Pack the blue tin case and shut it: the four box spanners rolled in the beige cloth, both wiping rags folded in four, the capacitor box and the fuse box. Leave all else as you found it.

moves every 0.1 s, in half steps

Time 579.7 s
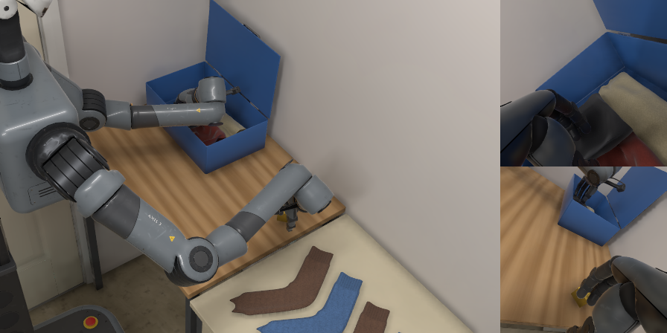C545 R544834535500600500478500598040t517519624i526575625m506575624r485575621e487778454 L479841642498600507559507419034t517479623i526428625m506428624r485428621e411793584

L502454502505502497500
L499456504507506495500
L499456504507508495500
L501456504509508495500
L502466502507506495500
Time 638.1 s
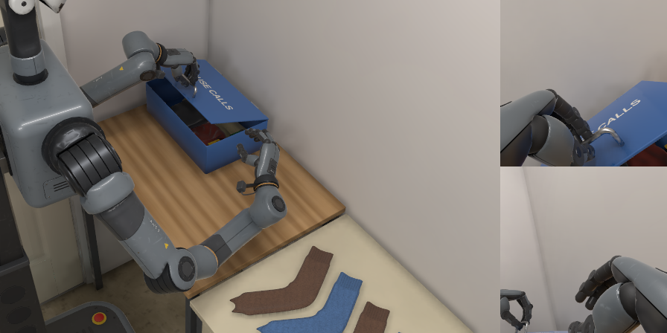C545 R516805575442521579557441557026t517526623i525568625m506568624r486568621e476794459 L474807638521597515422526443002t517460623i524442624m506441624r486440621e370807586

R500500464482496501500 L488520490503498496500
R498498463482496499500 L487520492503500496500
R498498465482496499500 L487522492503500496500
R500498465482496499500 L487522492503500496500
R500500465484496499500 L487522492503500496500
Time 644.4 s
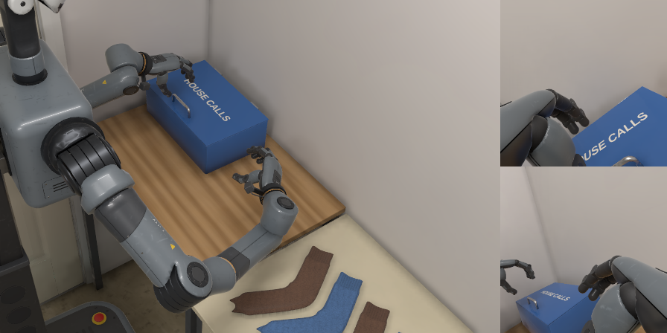C545 R515806555437547561551466579060t517508623i527584625m506585625r484585621e484775438 L468805632530593523425538445059t517491623i527415625m506415625r484415621e359806578

L498486498
hold
hold
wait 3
R502502500
hold
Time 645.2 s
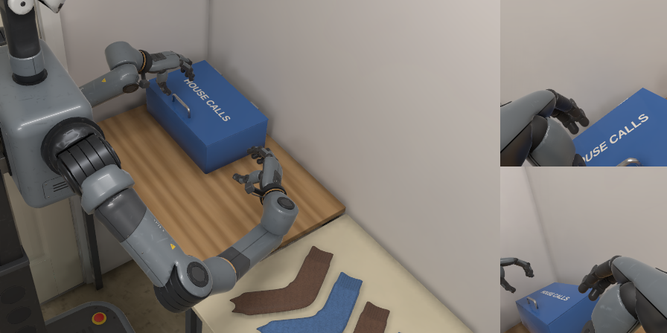C545 R515806555437547561551466579060t517508623i527584625m506585625r484585621e485775438 L468804632530593523425538445059t517491623i527415625m506415625r484415621e359806579

hold
hold
B496500500
B485500500
B470500500
B457500500
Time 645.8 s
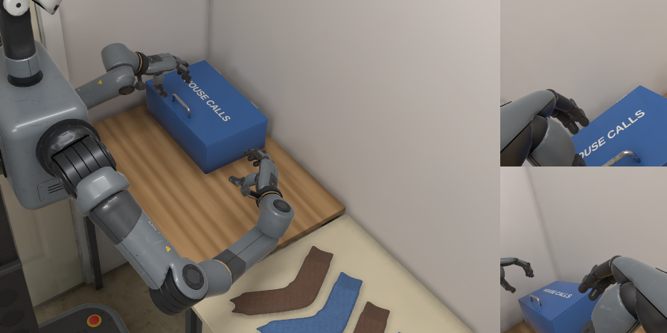C545 R511807552436547561551466579060t517508623i527584625m506585625r484585621e479775435 L463805630529593522425537445059t517491623i527415625m506415625r484415621e354806575

L489492492500500498500 B448500501
B445500501
B448500501
B455500500
B467500500
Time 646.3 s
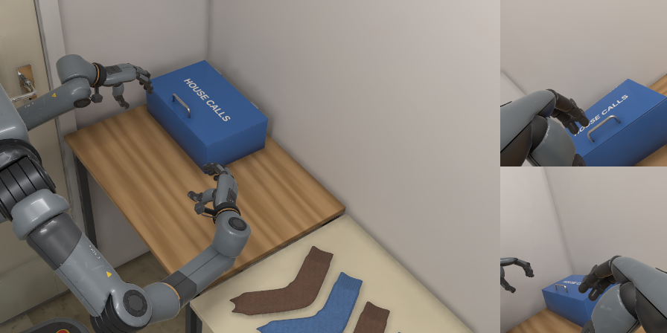C545 R486806536437547561551466579060t517508623i527584625m506585625r484585621e456775420 L438803613530593523426538445059t517491623i527415625m506415625r484415621e330806560

B483500500
hold
hold
hold
hold
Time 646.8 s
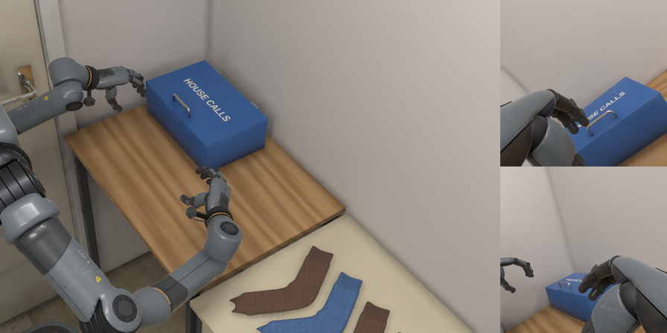C545 R484807535436547561551466579060t517508623i527584625m506585625r484585621e452775417 L436804612530593522425537445059t517491623i527415625m506415625r484415621e327806558

hold
hold
hold
hold
hold
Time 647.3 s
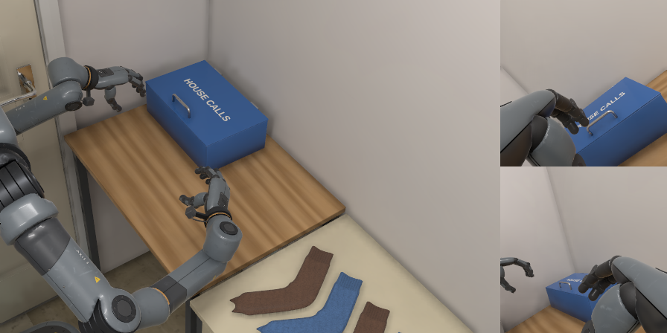C545 R483806534436547561551466579060t517508623i527584625m506585625r484585621e452775417 L435804611530593522426538445059t517491623i527415625m506415625r484415621e327806558

hold
hold
hold
hold
hold
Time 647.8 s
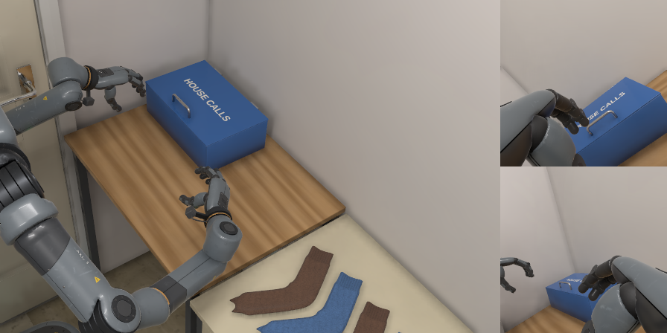C545 R483806534436547561551466579060t517508623i527584625m506585625r484585621e452775417 L435804611530593522426538445059t517491623i527415625m506415625r484415621e327806558

hold
hold
hold
hold
hold
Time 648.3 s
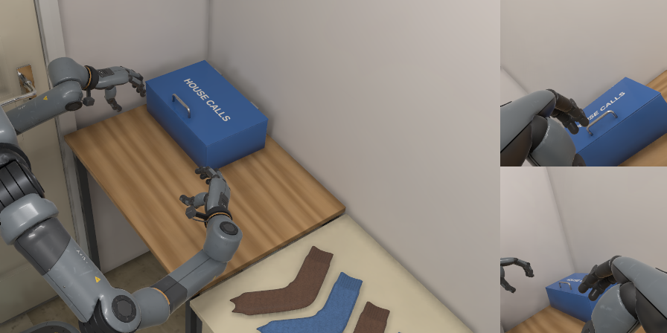C545 R483807534436547561551466579060t517508623i527584625m506585625r484585621e452775417 L435804611530593522426538445059t517491623i527415625m506415625r484415621e327806558

done
